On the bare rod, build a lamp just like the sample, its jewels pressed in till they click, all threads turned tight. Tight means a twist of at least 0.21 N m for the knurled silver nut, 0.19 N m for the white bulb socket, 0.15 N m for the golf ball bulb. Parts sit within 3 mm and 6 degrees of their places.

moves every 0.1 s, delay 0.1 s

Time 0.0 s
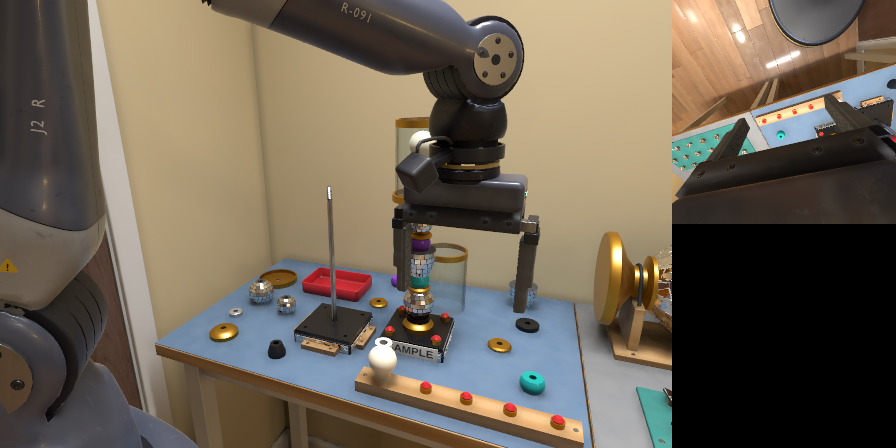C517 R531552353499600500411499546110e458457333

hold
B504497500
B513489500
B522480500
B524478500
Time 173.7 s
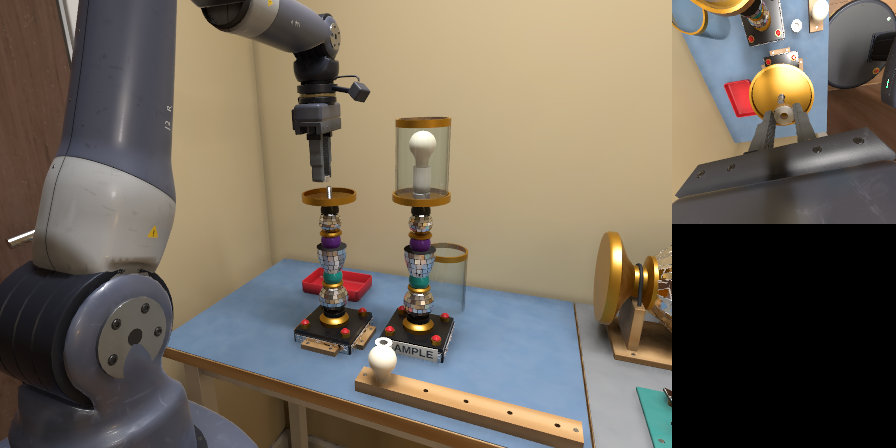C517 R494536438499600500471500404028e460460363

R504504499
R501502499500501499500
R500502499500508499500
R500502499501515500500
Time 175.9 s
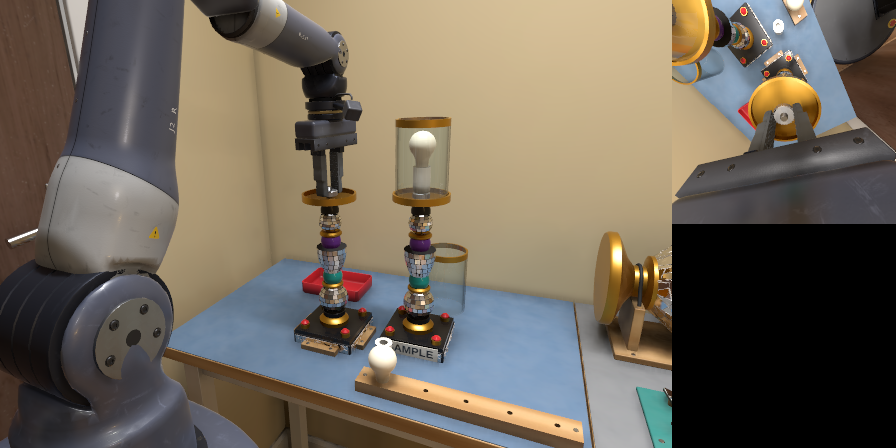C517 R495542437500600500431500427028e461461364

R500502499501555500500
R500501500500556500500
R500501500500556500500
R500501500501556500500
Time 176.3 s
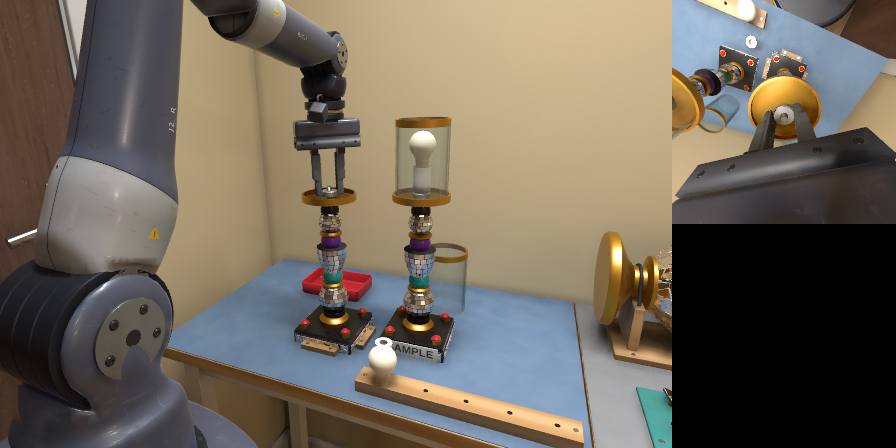C517 R495542437500600500400500500028e460461364

R500501500501556501500
R500501500501556501500
R500501499501556500500
R500501499501557500500
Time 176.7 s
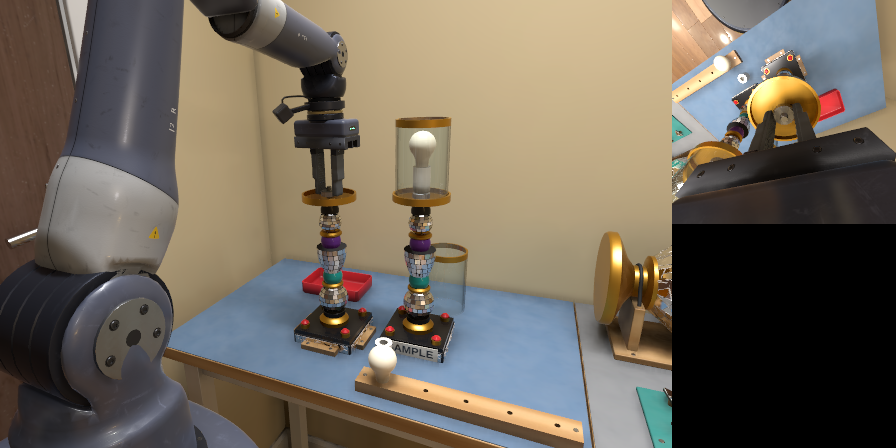C517 R495542437500600500425500566028e461461364

R500500499501556501500
R500500499501556501500
R500500499501556500500
R500500499501555500500
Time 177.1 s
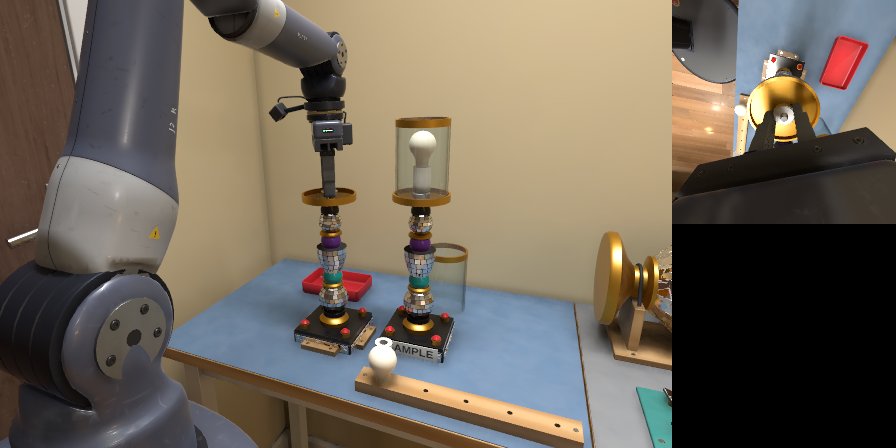C517 R495542437500600500501500600028e460461364

R500500499501556501500
R500500499501555501500
R500499499501555500500
R500499499501555500500
